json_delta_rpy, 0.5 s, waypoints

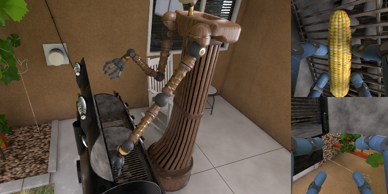R 658 -234 1377, 76 0 -65, 46 -71 54, 89, tips 0 -54 179, 55 0 179, 0 54 179, -54 0 179. L 814 475 948, 52 -11 -85, -73 -58 -37, 72, tips 0 45 178, 45 0 179, 0 -47 179, -47 0 179. Camera 910 1401 2169, -31 -79 -53, -94 33 5

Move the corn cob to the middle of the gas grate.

{"right": {"position": {"x": 0.7, "y": 0.1, "z": -0.3}, "index": {"index_x": -0.3, "index_y": 0.1, "index_z": -0.1}, "middle": {"middle_x": -0.7, "middle_y": 0.0, "middle_z": 0.1}, "ring": {"ring_x": 0.1, "ring_y": 0.1, "ring_z": 0.0}}, "left": {"position": {"x": 2.4, "y": -1.6, "z": -6.1}, "rotation": {"roll": 0.1, "pitch": -0.1, "yaw": 0.0}, "grip": 0.27, "thumb": {"thumb_x": 0.0, "thumb_y": -7.6, "thumb_z": -2.7}, "index": {"index_x": -16.6, "index_y": -0.1, "index_z": -5.5}, "middle": {"middle_x": -0.1, "middle_y": 15.0, "middle_z": -4.7}, "ring": {"ring_x": 14.2, "ring_y": 0.2, "ring_z": -4.6}}}
